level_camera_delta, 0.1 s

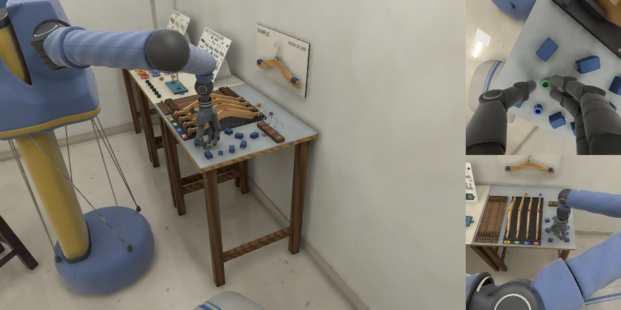R -138 797 1348, -1 100 -1, 56 1 83, 25, tips 0 -25 176, 15 23 178, -15 24 178. Base. Camera 1651, -2 54 84, 100 4 0

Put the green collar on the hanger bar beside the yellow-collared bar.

R501512501500500500499t500500500i500500500m500500500 B500500500
